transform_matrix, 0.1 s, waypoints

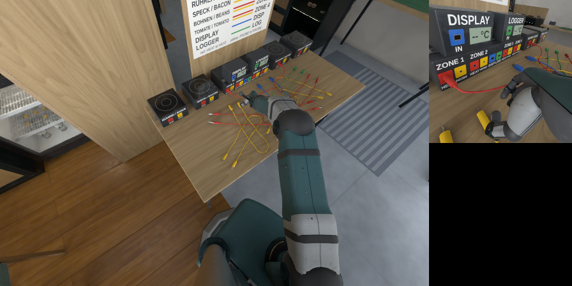R 617 540 828, -6 53 -85, 99 11 0, 16, tips 17 25 106, 17 69 108, 6 43 74. Base. Head 42 62. Camera -12 216 1579, 35 31 -88, 67 -75 0
matrix: -0.096 0.994 -0.059 0.617 0.843 0.113 0.526 0.540 0.530 0.001 -0.848 0.828; gripper: 0.016; thumb: 0.017 0.025 0.106; index: 0.017 0.069 0.108; middle: 0.006 0.043 0.074
base: 0.000 0.000 0.000
head: 0.730 1.083

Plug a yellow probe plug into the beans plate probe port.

matrix: -0.083 0.995 -0.049 0.599 0.845 0.096 0.527 0.552 0.529 0.002 -0.849 0.818; gripper: 0.017
head: 0.711 1.082
